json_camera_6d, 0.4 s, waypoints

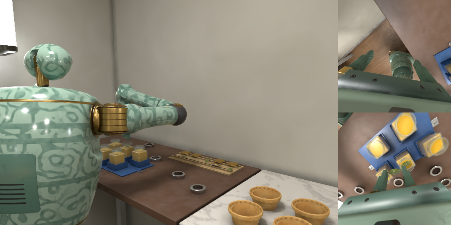R -207 116 1262, 2 99 14, -42 -12 90, 38. L -640 103 1327, 2 99 15, 100 -1 -7, 110. Base. Camera 435, -2 -99 -14
{"right": {"position": [-0.207, 0.116, 1.262], "rotation": [-0.909, 0.079, -0.410, -0.417, -0.121, 0.901], "gripper": 0.038}, "left": {"position": [-0.640, 0.103, 1.327], "rotation": [0.064, -0.146, 0.987, 0.998, -0.014, -0.066], "gripper": 0.110}, "base": [0.000, 0.000, 0.000]}

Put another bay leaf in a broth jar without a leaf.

{"right": {"position": [-0.304, 0.123, 1.267], "rotation": [-0.718, 0.111, -0.687, -0.696, -0.095, 0.712], "gripper": 0.037}, "left": {"position": [-0.640, 0.103, 1.326], "rotation": [0.064, -0.146, 0.987, 0.998, -0.014, -0.066], "gripper": 0.110}, "base": [0.000, 0.000, 0.001]}
